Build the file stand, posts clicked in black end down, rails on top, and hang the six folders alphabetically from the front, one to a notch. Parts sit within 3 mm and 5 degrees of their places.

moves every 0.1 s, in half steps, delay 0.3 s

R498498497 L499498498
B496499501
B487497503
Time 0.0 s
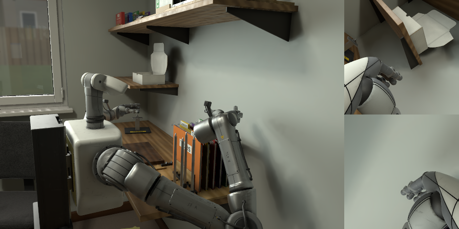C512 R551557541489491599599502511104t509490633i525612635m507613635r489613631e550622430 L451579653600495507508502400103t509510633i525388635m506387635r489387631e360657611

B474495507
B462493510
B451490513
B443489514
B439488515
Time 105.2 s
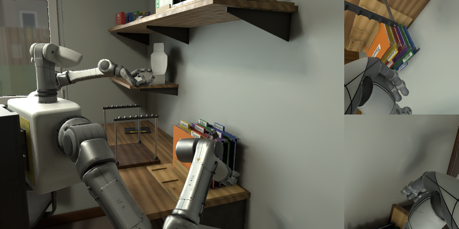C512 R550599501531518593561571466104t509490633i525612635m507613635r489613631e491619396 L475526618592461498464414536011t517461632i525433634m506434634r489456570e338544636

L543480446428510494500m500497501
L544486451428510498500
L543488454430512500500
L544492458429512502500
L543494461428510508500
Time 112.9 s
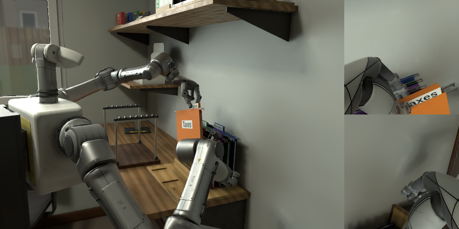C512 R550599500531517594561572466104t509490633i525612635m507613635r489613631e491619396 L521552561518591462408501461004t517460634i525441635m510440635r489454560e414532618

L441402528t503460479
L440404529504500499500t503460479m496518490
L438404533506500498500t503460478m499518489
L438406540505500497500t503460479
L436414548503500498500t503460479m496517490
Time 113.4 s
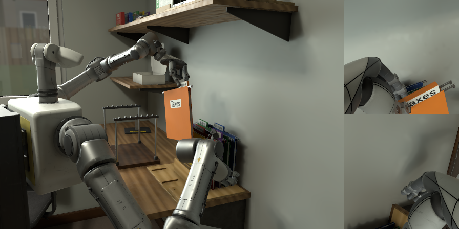C512 R550599500531517594561572466104t509490633i525612635m507613635r489613631e491619396 L507528569520591464408506461004t517460634i523440635m506440635r489454560e401519621

L433424558504500499500t503460479m498518490
L430432567t503460478m499518489
L430446574503500501500t503460478e441488513
L431460583503500501500t503460479e442496515
L433476589t502460479m498517490e445508518
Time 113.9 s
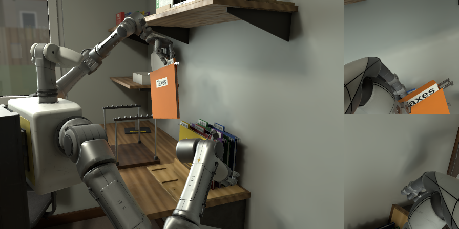C512 R550599501531517594561572466104t509490633i525612635m507613635r489613631e491619396 L490507581523592468408509461004t517460634i523439636m506441635r489454560e388512623

L436490594502500503500t502460479e449516518
L440500597502500506500t502460479e454520517
L443510597t502460479e456522518
L446516598501500504500t502460479i497521490e455522516
L446520598499500506500t502460479
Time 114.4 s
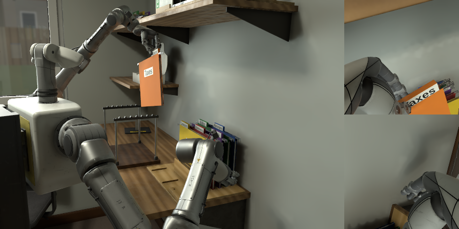C512 R550599501531517594561571466104t509490633i525612635m507613635r489613631e491619396 L473500605522593469408508461004t517461634i524440635m510440635r489454560e372515628

L446520595501500504500t502460478i496520490m495518489
L450518590501500504500t503460478i494518491m494520488
L456516581501498504500t503460478i493516492
L462512565t503460478i491514493
L471510549502500503500t504459478
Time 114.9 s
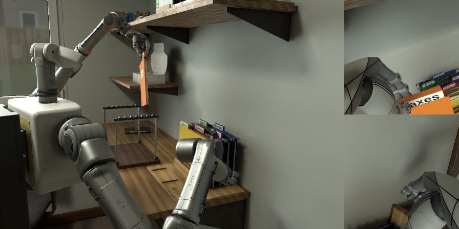C512 R550599501531518594561571466104t509490633i525612635m507613635r489613631e491619396 L460506631518593468408505461004t517461634i530443635m508438636r489454560e361521632

L478504535t504460479i492517492
L486502519t504461479i494520491
L493498507t504461479i495521490
Lt504461479
Lt504460479i491517492
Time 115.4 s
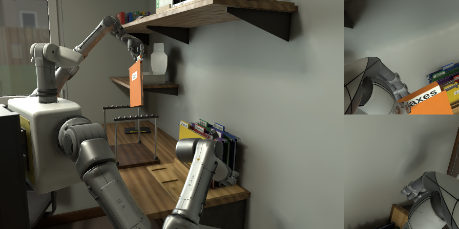C512 R550599501531518593561571466104t509490633i525612635m507613635r489613631e491619396 L452509646516593468408502461004t517460634i526440635m509440635r489454560e358523633

Lt504460478m496521487
Lt505460479
L495496496t505460479i496520490m497520488
L497496495t504461479i497523489m499518489
L498498494t504461479i498523489
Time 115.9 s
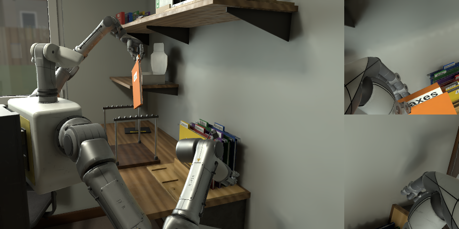C512 R550599501531517593561571466104t509490633i525612635m507613635r489613631e491619396 L452509646516593468408502461004t517460634i525440636m507440635r489454560e358523633

Lt504461479
Lt504461479
Lt504461479
L494496499500498500500t504461479i497521490
L490498500500494500500t504461479
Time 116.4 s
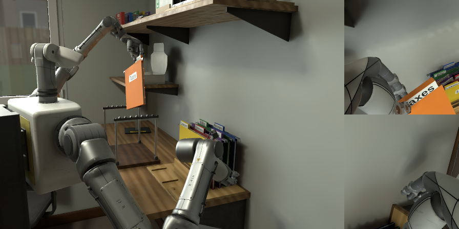C512 R550599501531518593561571466104t509490633i525612635m507613635r489613631e491619396 L452509645516593468408502461004t517460634i523440635m508440635r489454560e358523633

L487502502500490500500t504460479
L483506504502488499500t504460479i491515493m497521487
L479508505502486499500t504460478m496522487
L477508506502484499500t505459478e466502496
L477508506502482499500t505459478i492518491m499520488
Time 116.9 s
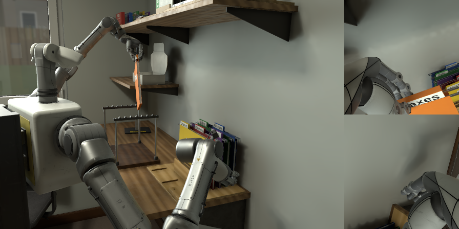C512 R550599501531517594561571466104t509490633i525612635m507613635r489613631e491619396 L450510646518593469410502456004t517461634i531444634m509438635r489454560e354524633

L479506505502484499500t505460479i493520491m498519489
L479508505502484499500t505460479i496521490
L479508505502484499500t505460478i502523489m499517490
L479508505503484501500t504460479
L479508505503484501500t504461479i497522490m497519489
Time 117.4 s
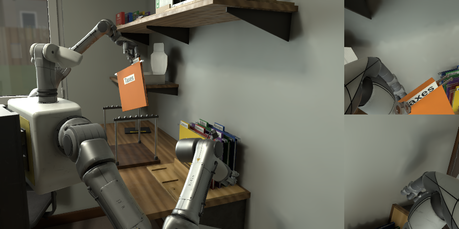C512 R550599501531517594561571466104t509490633i525612635m507613635r489613631e491619396 L445513648523593473417504444003t517460634i518439635m506442634r489454560e345525632

L479508505502484499500t504460479i495519492m496521488
L479508505502482499500t505460478i494517492
L478506503502484499500t505460478
L479506505502484499500t505460478
L481508504500486500500t505460479i497522490m497519489
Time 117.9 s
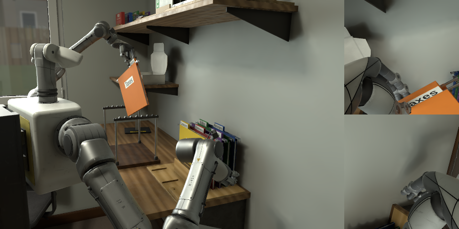C512 R550599501531518594561571466104t509490633i525612635m507613635r489613631e491619396 L441517650528594478427506432004t517461634i531443635m509439635r489454560e338526631

L485506503500488500500t505460479i498524489m498517490
L491502501500492500500t505461479
L493498500t504461479
Lt504460479i494519491m498520488
Lt505460478
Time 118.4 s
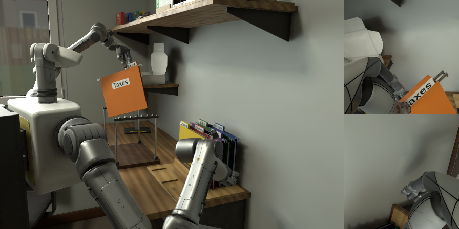C512 R549599501531517593561571466104t509490633i525612635m507613635r489613631e491619396 L437519652531593482437506423004t517460634i525439636m507441635r489454560e333527630

Lt505460479i496520491
L496496498500498500500t504461479i503524488m500516490
L494498499500496500500t504461479i503526487
L491498501500492500500t503461479i501525487
L487500502500490500500t503461479i498522490
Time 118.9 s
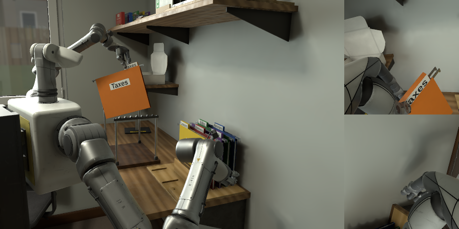C512 R550599501531517593561571466104t509490633i525612635m507613635r489613631e491619396 L436519652531593482438506422003t517460634i518438636m505442634r489454560e332527630

L484500501500488500500t503460479i497519492
L482500502500488500500t503460478i497519491
L482500502498488501500t503460479i497521490
L485502503498488501500t502461479i498522489
L487506502500488500500t502462480i500526488m503515492
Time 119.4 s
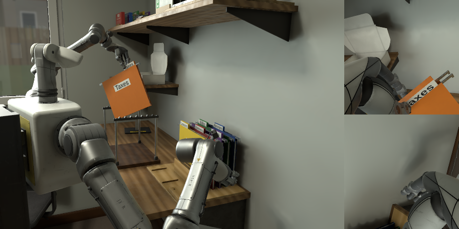C512 R550599501531518593561571466104t509490633i525612635m507613635r489613631e491619396 L434520653533593485444506417004t517460634i525439636m503441634r489454560e330527629

L487516502500490500500t502461479i496521490m503518489
L487528502500490500500t501461479i497522490m504518490
L492542498t501461479i496521490m505517490
L498552494t501461479i497522489
L507554488t501461479
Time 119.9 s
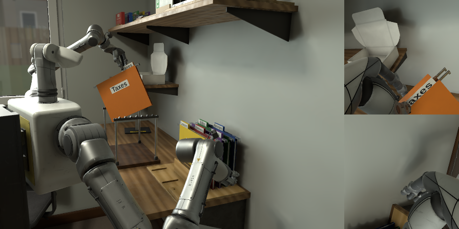C512 R550599501531518593561571466104t509490633i525612635m507613635r489613631e491619396 L431523654534593487453506412003t517460634i525440635m501441634r489454560e327527628

L510552483t501460479i492516492
L512546482t501459479i492515493
L510538483t501459478
L507528486t501460479i496521490
L505518489498500501500t500461479i496523489
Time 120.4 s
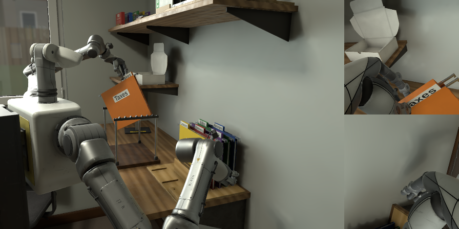C512 R550599501531518593561571466104t509490633i525612635m507613635r489613631e491619396 L432538652534593488455506411004t517461634i526441635m503441635r489454560e321531627

L501508494t500461479
L499500498500500500500t500461479
Lt499461480i498524489
Lt499461480
Lt499461479
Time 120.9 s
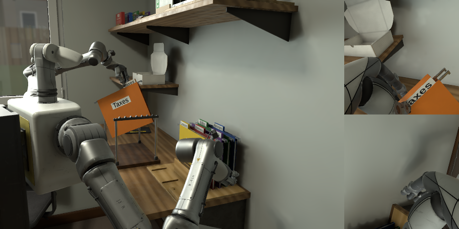C512 R550599501531518593561571466104t509490633i525612635m507613635r489613631e491619396 L434545650534593488455505411004t517460634i522439635m503441634r489454560e321532628

Lt499461479i497523489
L501496497t498461479
Lt498461479
Lt498461479
Lt498461479
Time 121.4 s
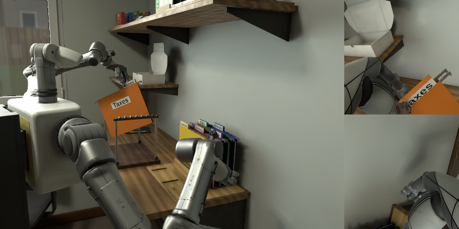C512 R550599501531518593561571466104t509490633i525612635m507613635r489613631e491619396 L434544650534593488455505411004t517460634i523439635m503441634r489454560e322532628

Lt497461479i498524489
Lt497461479
L499496498500502500500t497461479i497523489
L499496498502506499500t497461479i496522490
L502498499503510498500t496460479i495521490m502518490
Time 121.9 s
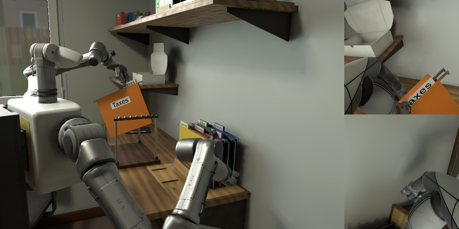C512 R550599501531518593561571466104t509490633i525612635m507613635r489613631e491619396 L434544650534593488455505411004t517460634i525439636m503441634r489454560e322532628

L502498499503512498500t496460479m502518489e495496496
L502498499502512499500t496461479i499523489m501516491
L501496497502514499500t496460479i501524489m499513493
L503500498503514498500t496460479i500523489m498513493
L504500499503514498500t496460478i496520490
